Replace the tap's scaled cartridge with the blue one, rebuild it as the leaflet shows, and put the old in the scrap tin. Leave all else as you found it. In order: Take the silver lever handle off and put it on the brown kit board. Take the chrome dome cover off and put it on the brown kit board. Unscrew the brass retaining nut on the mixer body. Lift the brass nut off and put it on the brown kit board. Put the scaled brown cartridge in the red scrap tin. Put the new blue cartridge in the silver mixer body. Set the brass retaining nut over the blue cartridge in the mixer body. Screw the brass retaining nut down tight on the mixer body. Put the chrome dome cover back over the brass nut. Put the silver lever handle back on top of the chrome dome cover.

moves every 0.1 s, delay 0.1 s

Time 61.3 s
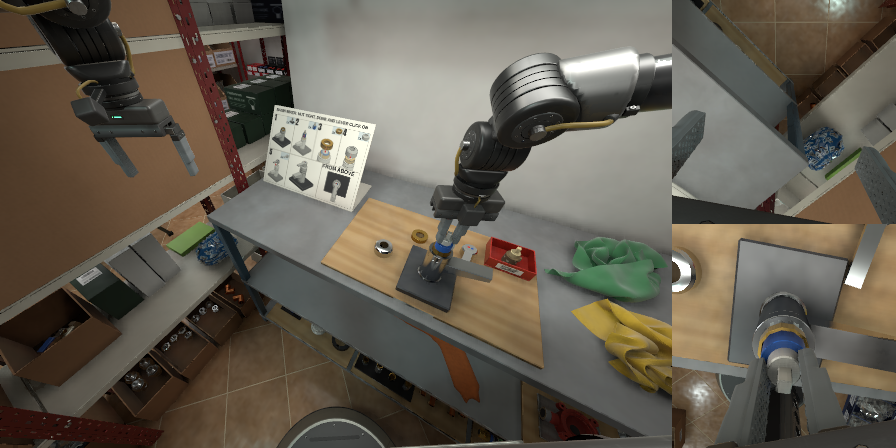C544 R562598333500600500600500491023e612509303 L413564347500600500400500496110e393495289

R500505499
R500505499
R500506500
R500506500
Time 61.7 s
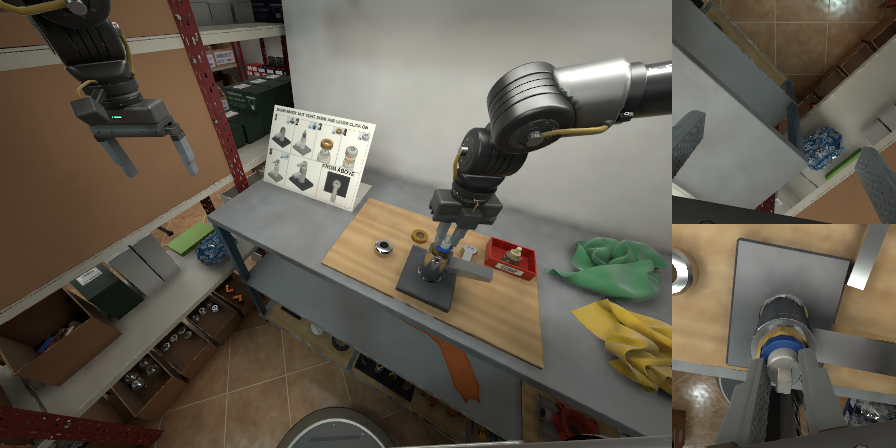C544 R562600333500600500600500491023e612510304 L413564347500600500400500496110e393495289

R500506500
R500507500
R500508500
R500500500
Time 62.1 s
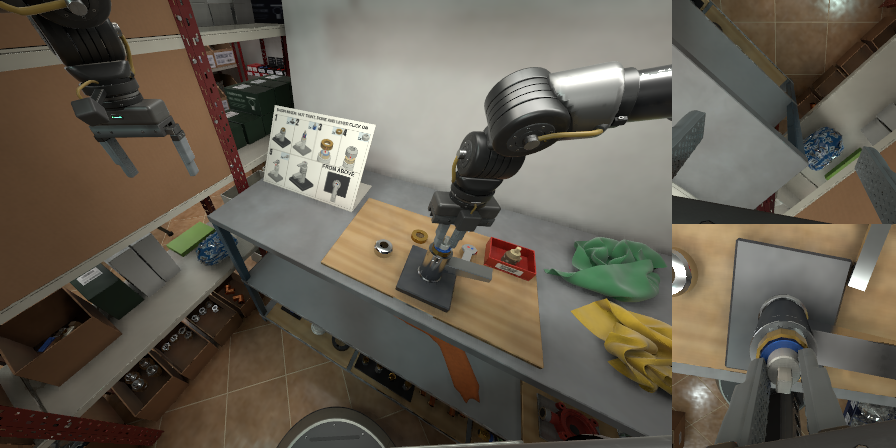C544 R562601334501600501600499491023e612511305 L413564348500600500400500496110e393495289

hold
hold
hold
hold
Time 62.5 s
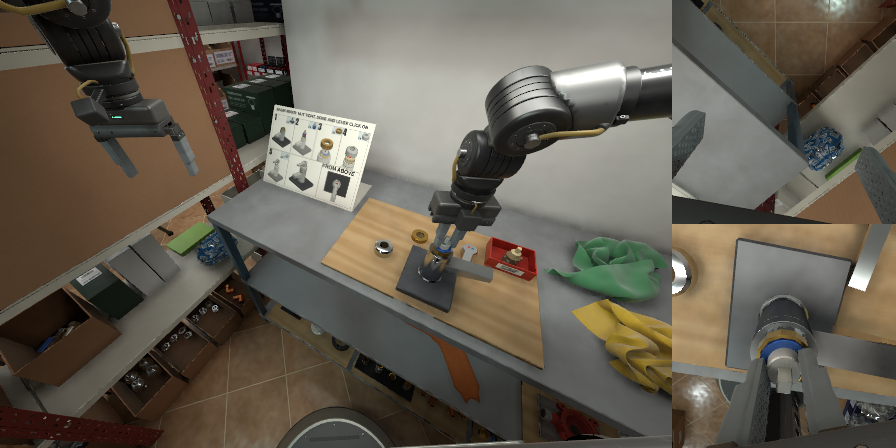C544 R562601333500600500600500491023e612511304 L413564347500600500400500496110e393495289

hold
R500500500500500500521
hold
hold
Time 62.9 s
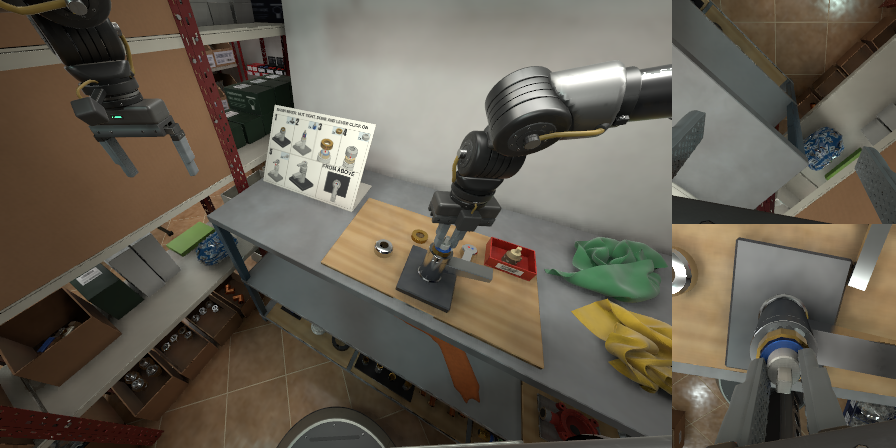C544 R562601333500600500600500491031e612511304 L413564347500600500400500496110e393495289

hold
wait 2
R500498500
R500493499
R500487499
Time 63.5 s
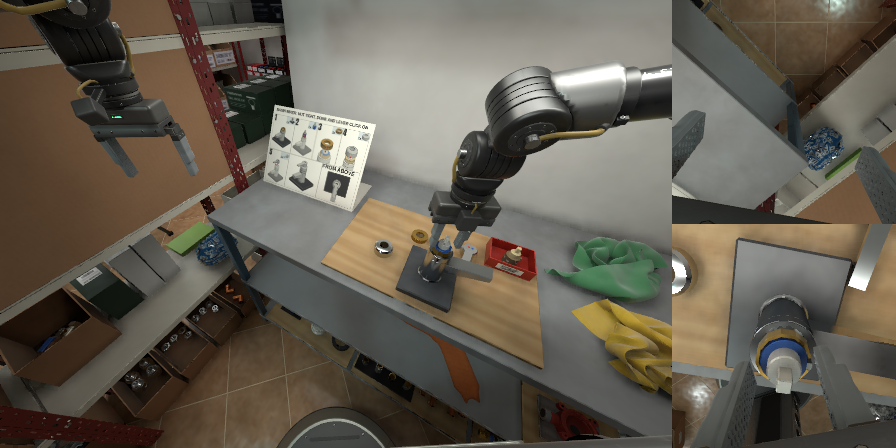C544 R562601333500600500600500491044e612511304 L413564347500600500400500496110e393495289

R500481500
R500478504500497500525
R501479514500491500500
R503485526500483500500
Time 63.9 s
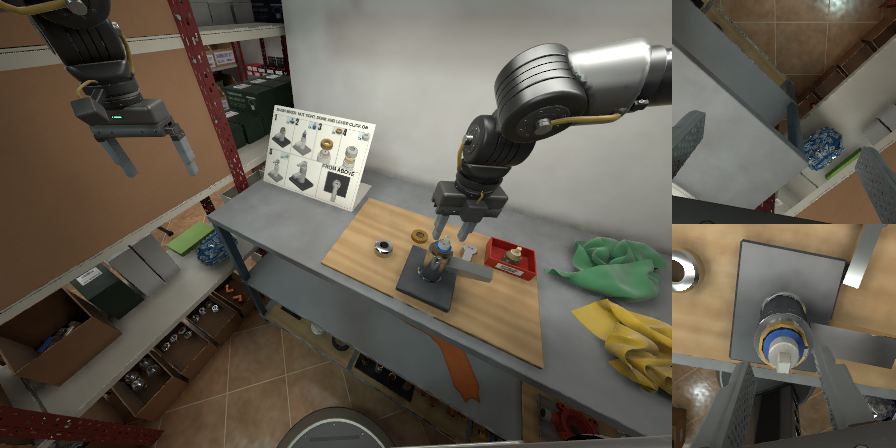C544 R562593334500600500600500494050e611506302 L413564348500600500400500496110e393495289

R505494540500475500500e483497509
R505505547500470500500e478502516
R505515549500468500500e475508520
R505525545500468500500
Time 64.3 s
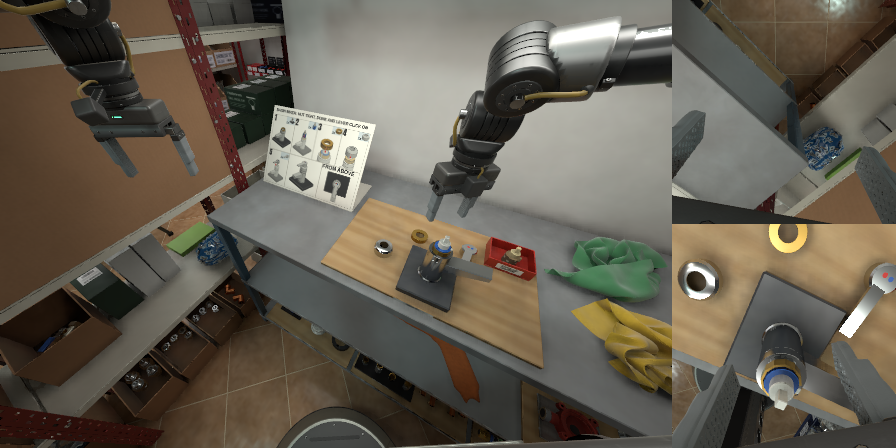C544 R563591348500600500597500523069e606506305 L413564347500600500400500496110e393495289

R505533540501468500500e483525524
R504540533501467500500e487531524
R503545525501467500500e492536522
R502545518501467500500e497536518
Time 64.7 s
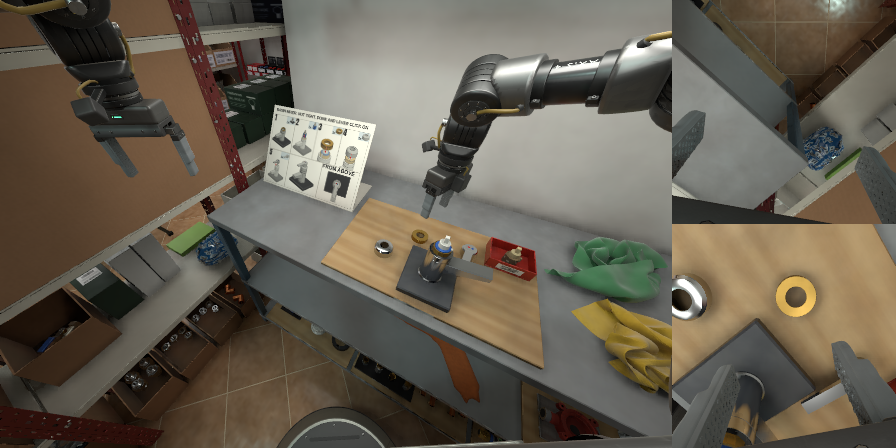C544 R565603364500600499577500564069e598515314 L413564347500600500400500496110e393495289

R501542510501467500500e500533514
R500534505501470500500e501525509
R501524501500476500500e502520506
R500514500500484500500e502514504
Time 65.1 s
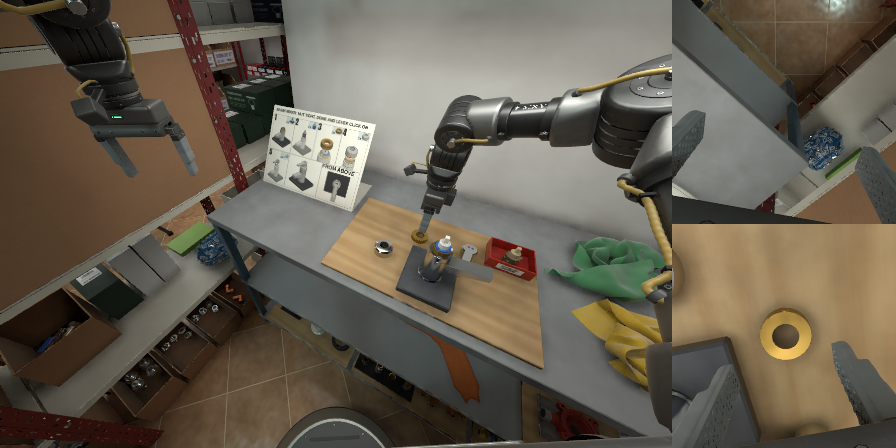C544 R565621369500600500538500593069e597529321 L413564347500600500400500496110e393495289

R500507500
hold
hold
hold
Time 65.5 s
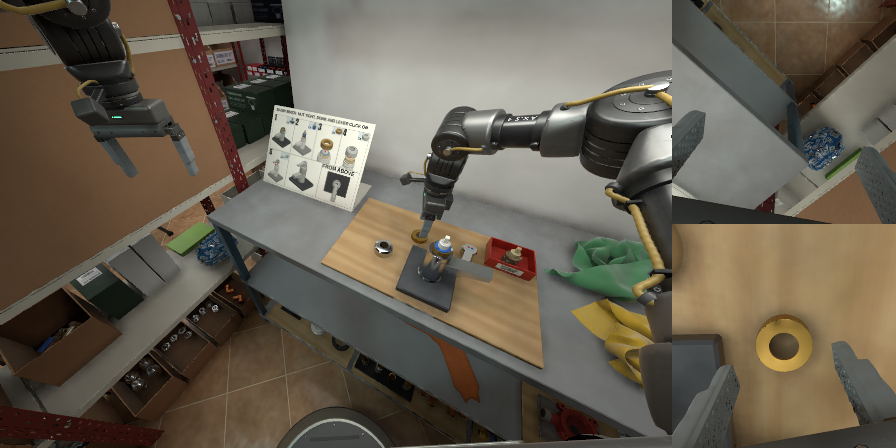C544 R565623369500600500529500596069e597531321 L413564347500600500400500496110e393495289

R500505499
R500512500
R501518500
R501520501
R500518500
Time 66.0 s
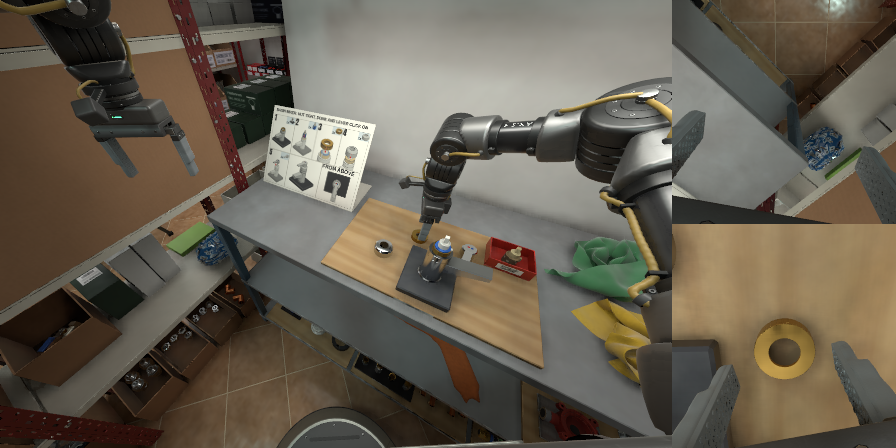C544 R566627370500600500529500596069e597534322 L413564347500600500400500496110e393495289

R500515500
R500510500
R500506500
hold
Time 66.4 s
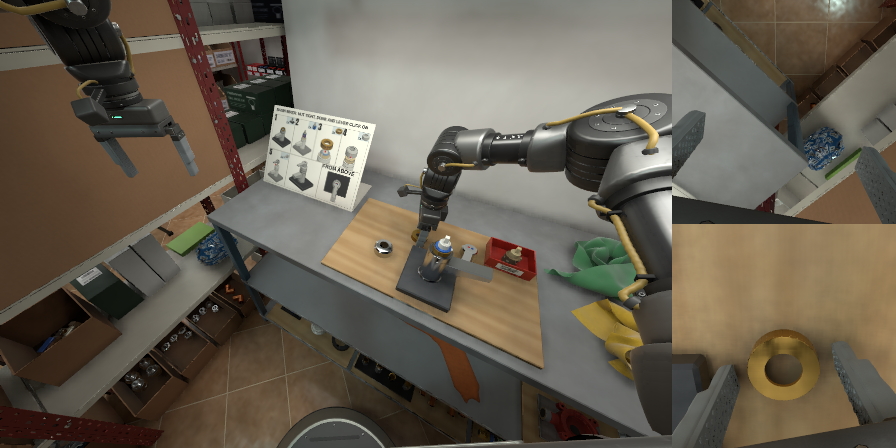C544 R566634370500600500529500596069e597538323 L413564347500600500400500496110e393495289

hold
R500500500500500500468
hold
hold
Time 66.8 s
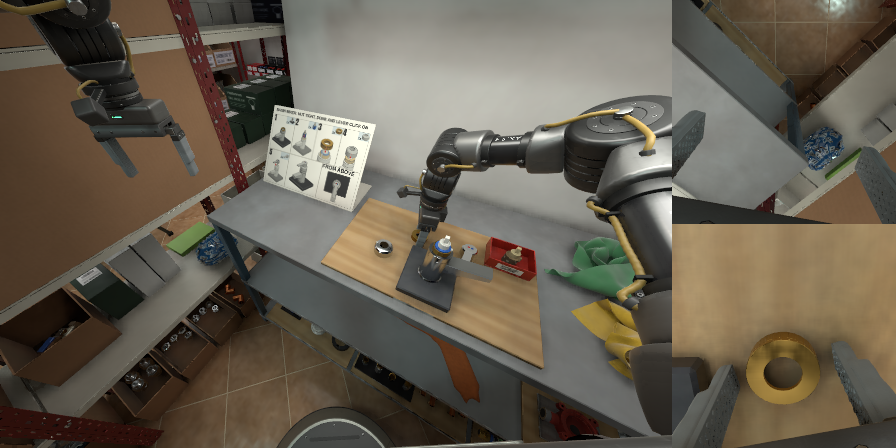C544 R566634370500600500529500596066e597538323 L413564347500600500400500496110e393495289

hold
hold
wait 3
R500490499
R500479499500498500500
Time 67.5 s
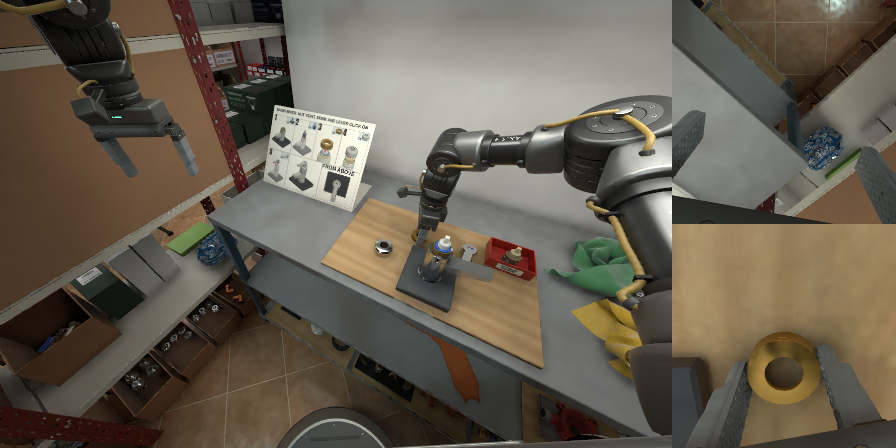C544 R566634370500600500529500596048e597538323 L413564347500600500400500496110e393495289

R500462498500492500500
R499450495500485500500
R498442491500475500500
R499442486500467500500
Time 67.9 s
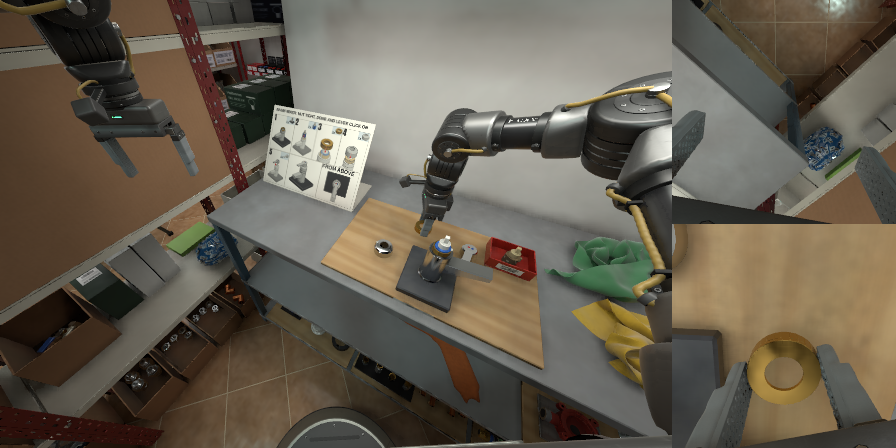C544 R565621369500600500519500598048e598529320 L413564347500600500400500496110e393495289

R498445479500463500500
R497448472499462500500
R496455463499462500500
R495462456499462500500e514466470
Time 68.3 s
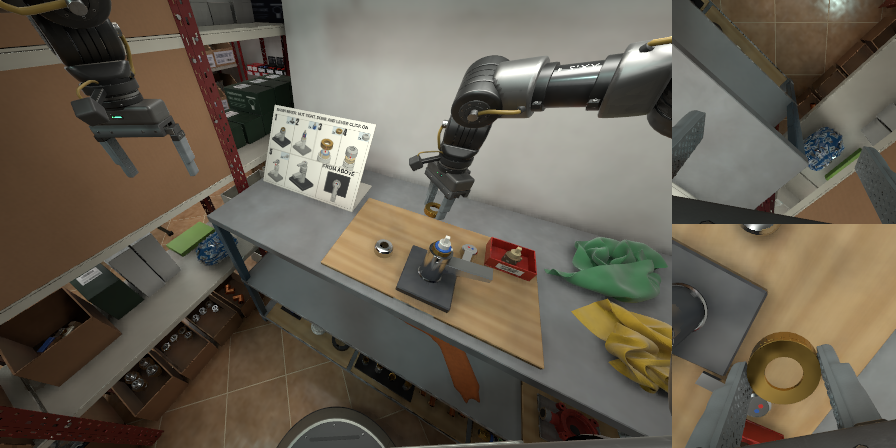C544 R565599361500600501470499595048e601513312 L413564347500600500400500496110e393495289

R494473449499462500500e517472470
R494486447499463500500e518482475
R495502454499469500500e517493484
R497515467499477500500
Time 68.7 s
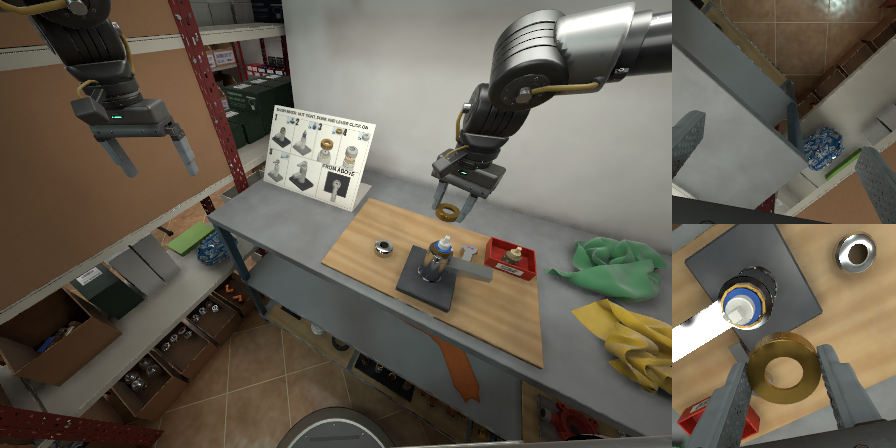C544 R563587342500600501426499567048e607502301 L413564348500600500400500496110e393495289

R498522482499487500500
R499522493
R499518499
R500512500
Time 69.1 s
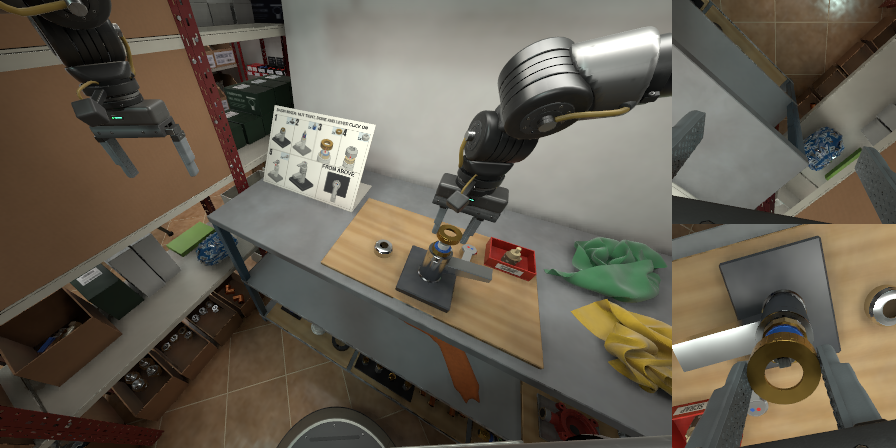C544 R562596333500600500413500550048e611505301 L413564347500600500400500496110e393495289

R500506499
hold
hold
hold
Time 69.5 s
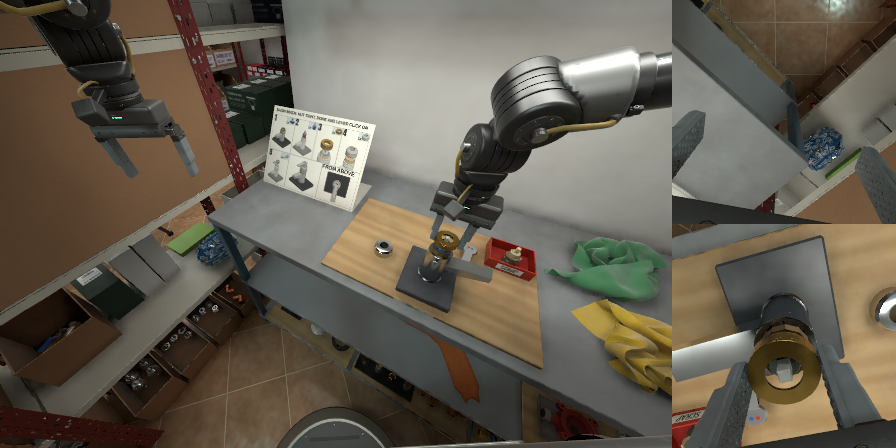C544 R562598333500600500414500550048e611506302 L413564347500600500400500496110e393495289

R500500501
R500502500
R500504500
R499505500
R499505500
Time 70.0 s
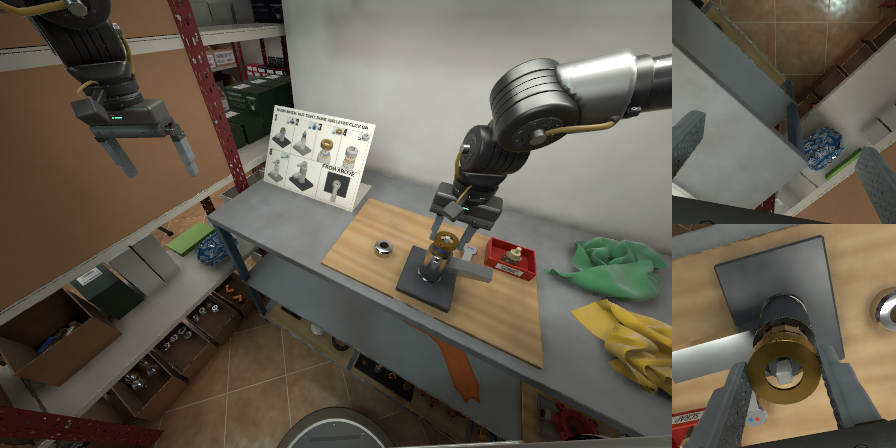C544 R562599333500600500414500550048e611507303 L413564347500600500400500496110e393495289

R500505500
R500505500
R500505500
R500505499
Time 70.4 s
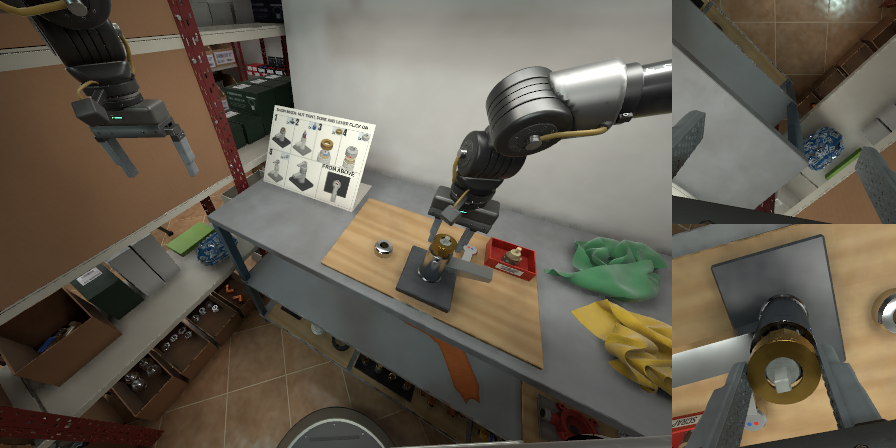C544 R561602333500600500414500550048e611508304 L413564347500600500400500496110e393495289

R500505499
R500505500
R500505500
R500505500
